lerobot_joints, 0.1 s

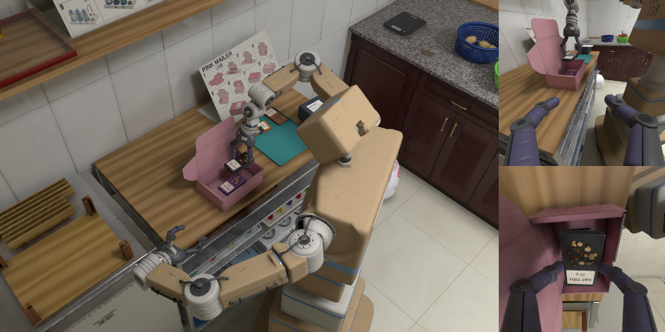R joints 109 30 -111 101 -58 11 10, 438 -153 125, 13 28 -95, -90 44 1, 50, tips 0 -35 146, 0 32 146. L joints 82 53 -95 68 -51 70 117, 421 245 167, -10 -95 -31, -99 10 0, 70, tips 0 44 146, 0 -43 147. Torso joints 521. Base. Camera -118 958 1484, 28 -60 -75, -91 -42 0
{"right_j1.pos": 108.9, "right_j2.pos": 29.7, "right_j3.pos": -110.6, "right_j4.pos": 101.1, "right_j5.pos": -57.6, "right_j6.pos": 10.6, "right_j7.pos": 10.4, "right_grip.pos": 40, "right_thumb_x.pos": 0.0, "right_thumb_y.pos": -35.2, "right_thumb_z.pos": 145.6, "right_index_x.pos": 0.0, "right_index_y.pos": 31.8, "right_index_z.pos": 146.3, "left_j1.pos": 82.0, "left_j2.pos": 53.4, "left_j3.pos": -95.0, "left_j4.pos": 68.2, "left_j5.pos": -51.2, "left_j6.pos": 69.6, "left_j7.pos": 116.8, "left_grip.pos": 56, "left_thumb_x.pos": 0.0, "left_thumb_y.pos": 43.9, "left_thumb_z.pos": 146.5, "left_index_x.pos": 0.0, "left_index_y.pos": -43.0, "left_index_z.pos": 146.7, "t1.pos": 520.8, "forward.pos": 0.0, "left.pos": 0.0, "turn_left.pos": 0.0}

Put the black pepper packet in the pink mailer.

{"right_j1.pos": 104.8, "right_j2.pos": 22.9, "right_j3.pos": -111.6, "right_j4.pos": 92.6, "right_j5.pos": -54.8, "right_j6.pos": 11.3, "right_j7.pos": 3.7, "right_grip.pos": 29, "right_thumb_x.pos": 0.0, "right_thumb_y.pos": -25.9, "right_thumb_z.pos": 144.0, "right_index_x.pos": 0.0, "right_index_y.pos": 18.2, "right_index_z.pos": 143.5, "left_j1.pos": 81.9, "left_j2.pos": 53.4, "left_j3.pos": -95.0, "left_j4.pos": 68.2, "left_j5.pos": -51.2, "left_j6.pos": 69.6, "left_j7.pos": 116.8, "left_grip.pos": 56, "left_thumb_x.pos": 0.0, "left_thumb_y.pos": 43.2, "left_thumb_z.pos": 146.9, "left_index_x.pos": 0.0, "left_index_y.pos": -42.7, "left_index_z.pos": 146.7, "t1.pos": 520.9, "forward.pos": 0.0, "left.pos": 0.0, "turn_left.pos": 0.0}
